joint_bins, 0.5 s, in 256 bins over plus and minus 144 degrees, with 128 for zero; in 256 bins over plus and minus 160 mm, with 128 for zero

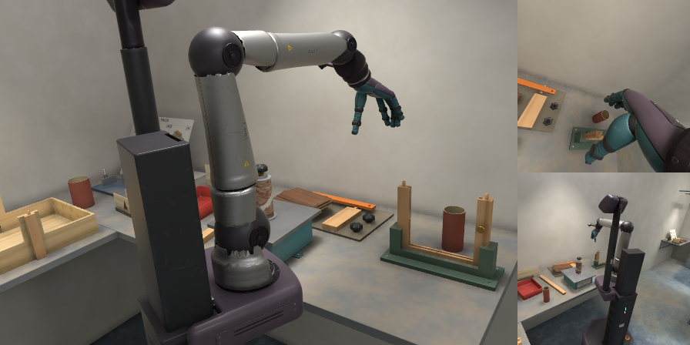R joints -11 -2 1 96 -10 51 16, 501 89 1157, 0 0 -100, 100 0 0, 96, tips 15 -12 123, 21 106 124, 4 106 125, -13 107 122, -28 104 102. Torso joints 619. Base. Camera -280 -746 1427, 44 84 -32, 87 -49 -9

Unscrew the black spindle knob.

128 128 128 128 128 128 128 255 128 128 128 128 128 128 128 128 128 128 128 128 128 128 128 128 105 132 128
